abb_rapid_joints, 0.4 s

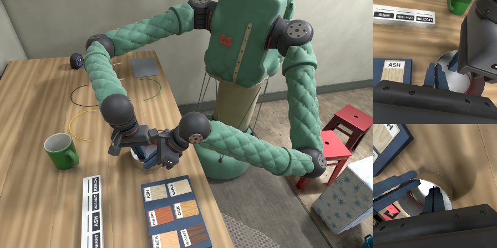R joints 81 25 -78 85 -86 93 30, 839 1 824, -15 19 -97, 48 -85 -24, 2. L joints 55 30 -44 103 -117 78 0, 865 49 843, 38 -52 -76, -80 -60 0, 5. Torso joints 489. Camera 1189 359 1445, -63 -36 -69, -54 84 6
T_ROB_R: MoveAbsJ [81.5,25.5,-77.6,85.3,-85.6,92.6,29.9], vmax, fine, tool0;
T_ROB_R: g_MoveTo 1.8;
T_ROB_L: MoveAbsJ [54.9,30.1,-44.3,102.5,-117.4,78.4,-0.4], vmax, fine, tool0;
T_ROB_L: g_MoveTo 4.8;
Set_torso [489.2];

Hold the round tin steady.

T_ROB_R: MoveAbsJ [81.6,25.4,-77.6,85.4,-85.5,92.7,30.1], vmax, fine, tool0;
T_ROB_R: g_MoveTo 9.8;
T_ROB_L: MoveAbsJ [54.8,30.1,-44.3,102.5,-117.5,78.3,-0.5], vmax, fine, tool0;
T_ROB_L: g_MoveTo 4.4;
